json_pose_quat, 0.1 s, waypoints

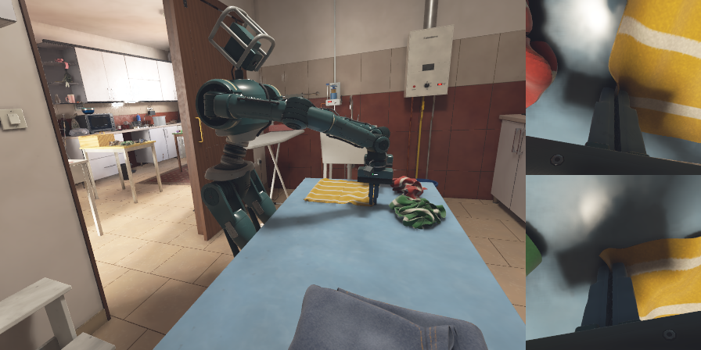R 579 -105 813, -3 0 -100, -100 0 3, 2. L 588 134 814, -2 1 -100, -100 0 2, 2. Base. Camera 592 -1061 1172, -40 88 -25, 91 40 -8
{"right": {"position": [0.579, -0.105, 0.813], "rotation": [0.011, 0.707, -0.707, -0.013], "gripper": 0.002}, "left": {"position": [0.588, 0.134, 0.814], "rotation": [0.004, 0.707, -0.707, -0.012], "gripper": 0.002}, "base": [0.000, 0.000, 0.000]}

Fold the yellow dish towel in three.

{"right": {"position": [0.570, -0.105, 0.829], "rotation": [0.012, 0.707, -0.707, -0.013], "gripper": 0.000}, "left": {"position": [0.579, 0.135, 0.830], "rotation": [0.002, 0.706, -0.708, -0.012], "gripper": 0.000}}
